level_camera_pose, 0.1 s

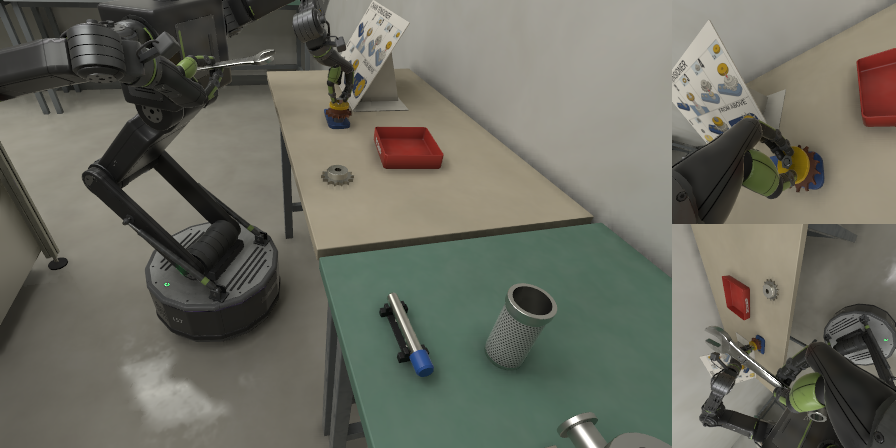R -227 222 759, 29 -15 95, 34 94 4, 1, tips 15 38 125, 24 54 126, 7 54 125, -10 43 55, -22 42 50. L 27 391 1103, -1 100 -1, -75 -1 -66, 20, tips 15 -27 124, 25 -61 126, 6 -63 126, -10 -43 56, -22 -42 51. Base. Camera 1325, 3 61 79, 100 -4 0
R443555440529485595534594504001t500500500i500500500m500500500r500500500l500500500 L507598526499600499425499434020t500500500i500500500m500500500r500500500l500500500 B500500500

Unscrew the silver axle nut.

R443555440529485595534594504000t503512496i497489496m500496498 L507598526499600500405499468029t500502500i500491500m500494499r500503505l500502504
